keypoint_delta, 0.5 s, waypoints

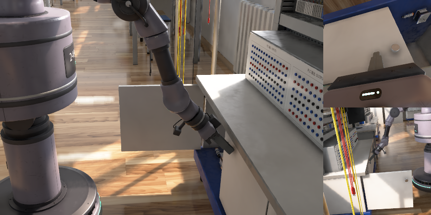R 231 584 994, 70 71 8, -11 0 99, 0. Camera 1046, 0 40 92, 100 -1 0

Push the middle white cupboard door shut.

R482480498501501488498501514
